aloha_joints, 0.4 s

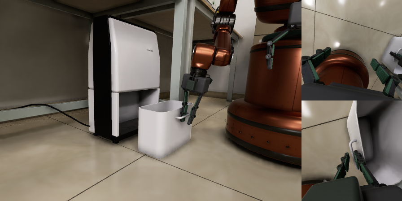R joints 1 12 -16 82 -3 -66 21, 360 -348 141, 0 -18 -98, -1 -98 18, 21. L joints 5 -5 -48 108 -14 -102 45, 353 -9 351, 0 0 -100, 0 -100 0, 138. Torso joints 121. Camera 1029 -55 335, -80 -58 -17, -59 81 3
[0.093, -0.084, -0.830, 1.886, -0.237, -1.788, 0.784, 1.00, 0.026, 0.215, -0.284, 1.437, -0.059, -1.153, 0.374, 0.15, 0.121]

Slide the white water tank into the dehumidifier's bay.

[0.093, -0.083, -0.830, 1.887, -0.238, -1.788, 0.784, 1.00, 0.017, 0.216, -0.282, 1.464, -0.056, -1.173, 0.370, 0.15, 0.121]
